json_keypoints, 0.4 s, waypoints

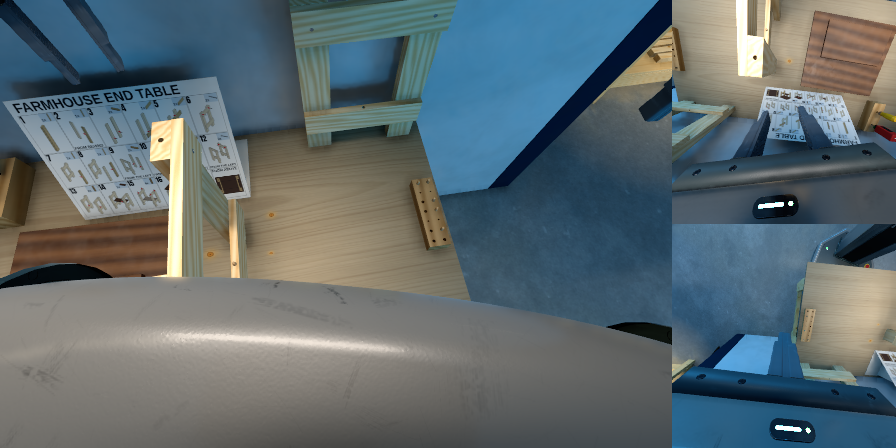R 469 -400 526, 0 0 -100, -20 98 0, 0. L 466 399 527, 0 1 -100, -50 87 0, 53. Base. Head 6 68. Camera 112 4 886, 37 4 -93, 10 -99 0
{"right": {"points": [469.1, -400.0, 646.3, 470.8, -409.5, 526.3, 466.8, -389.9, 526.4]}, "left": {"points": [466.3, 398.5, 646.5, 448.3, 430.6, 526.6, 484.6, 367.6, 526.4]}, "base": [0.0, 0.0, 0.000], "head": [0.102, 1.187]}

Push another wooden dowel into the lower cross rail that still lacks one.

{"right": {"points": [465.1, -390.1, 628.2, 470.2, -409.9, 508.5, 465.2, -372.9, 507.9]}, "left": {"points": [478.7, 381.1, 646.1, 463.4, 414.5, 526.2, 494.3, 348.6, 526.0]}, "head": [0.101, 1.185]}
